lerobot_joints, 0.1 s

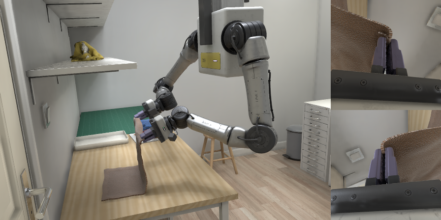R joints 31 40 -82 127 -32 -84 -3, 420 -132 260, 93 -1 -37, -37 1 -93, 4. L joints -2 20 -41 120 -38 -58 -35, 435 109 233, 93 -2 -37, 37 0 93, 6. Torso joints 526. Base. Camera 608 1152 576, -24 -95 -22, -96 26 -6
{"right_j1.pos": 30.6, "right_j2.pos": 40.2, "right_j3.pos": -81.5, "right_j4.pos": 127.0, "right_j5.pos": -32.3, "right_j6.pos": -83.9, "right_j7.pos": -3.2, "right_grip.pos": 4, "left_j1.pos": -2.4, "left_j2.pos": 19.6, "left_j3.pos": -41.0, "left_j4.pos": 120.1, "left_j5.pos": -38.1, "left_j6.pos": -57.9, "left_j7.pos": -35.1, "left_grip.pos": 6, "t1.pos": 526.4, "forward.pos": 0.0, "left.pos": 0.0, "turn_left.pos": 0.0}

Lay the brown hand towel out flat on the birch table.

{"right_j1.pos": 27.9, "right_j2.pos": 40.2, "right_j3.pos": -83.7, "right_j4.pos": 126.3, "right_j5.pos": -33.5, "right_j6.pos": -84.3, "right_j7.pos": -1.3, "right_grip.pos": 1, "left_j1.pos": -5.5, "left_j2.pos": 20.0, "left_j3.pos": -41.6, "left_j4.pos": 119.7, "left_j5.pos": -38.7, "left_j6.pos": -57.8, "left_j7.pos": -34.1, "left_grip.pos": 8, "t1.pos": 526.1, "forward.pos": 0.0, "left.pos": 0.0, "turn_left.pos": 0.0}
